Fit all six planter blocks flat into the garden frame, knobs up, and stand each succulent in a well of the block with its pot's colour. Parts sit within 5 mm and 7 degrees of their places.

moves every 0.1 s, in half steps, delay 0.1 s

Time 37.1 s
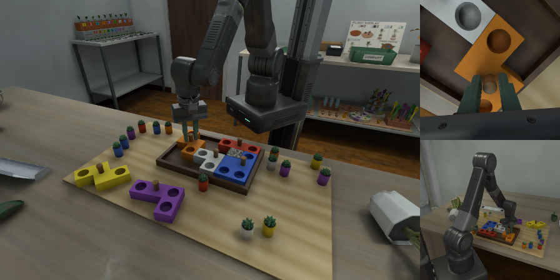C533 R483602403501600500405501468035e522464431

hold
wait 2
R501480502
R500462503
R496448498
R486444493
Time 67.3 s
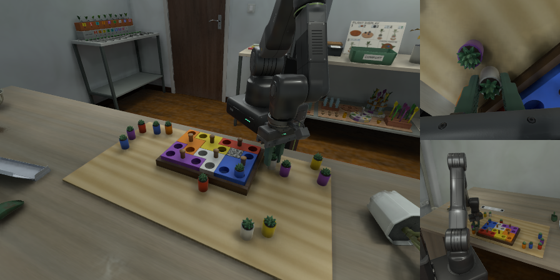C533 R548603377500600500410500457027e561463420

R478444505
R460440508
R439438511
R418444514
R399458516
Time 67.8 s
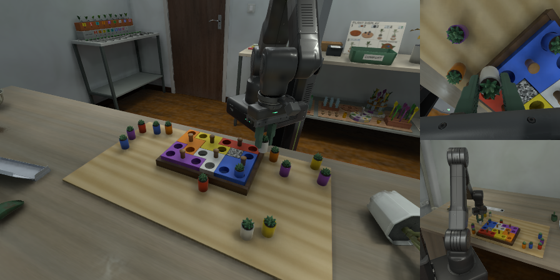C533 R534588380501600500410500457027e554456433

R390476518
R388490518
R388502518
R390512518
R408526517
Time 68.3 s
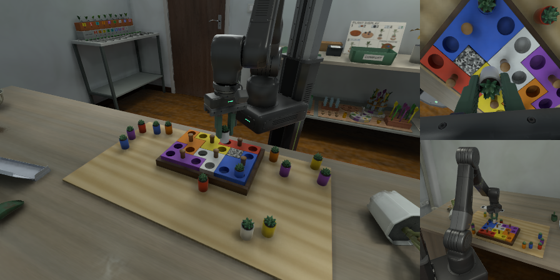C533 R507585383501600500410501457027e543456434

R428538513
R457540507
R481534505
R495518504
hold
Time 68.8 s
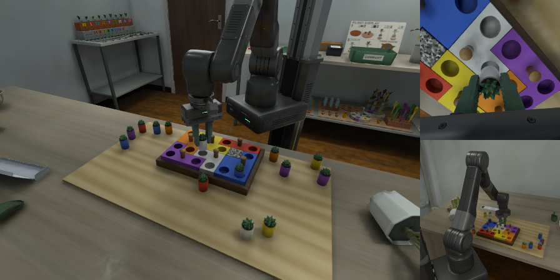C533 R493594386501600500410500457027e532462427

hold
hold
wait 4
R501510502
R501520502
R501524502
